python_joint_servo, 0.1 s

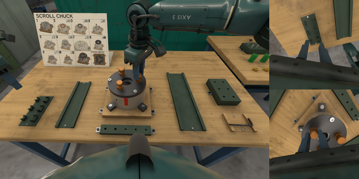R joints 106 11 -102 81 -73 84 10, 479 -3 1023, -1 0 -100, -84 54 1, 24. L joints 81 79 -69 101 -90 101 -8, 409 443 1027, 1 0 -100, -49 -87 -1, 29. Torso joints 404. Base. Head 2 47. Camera 109 2 1331, 68 2 -73, 3 -100 0
right.servo_j([1.844, 0.200, -1.781, 1.418, -1.275, 1.469, 0.173])
right.gripper.move(0.024)
left.servo_j([1.406, 1.387, -1.204, 1.761, -1.568, 1.766, -0.145])
left.gripper.move(0.029)
torso.move(0.404)
base.move(0.000, 0.000, 0.000)
head.move(0.028, 0.820)

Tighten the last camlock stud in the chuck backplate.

right.servo_j([1.869, 0.194, -1.817, 1.419, -1.244, 1.443, 0.693])
right.gripper.move(0.013)
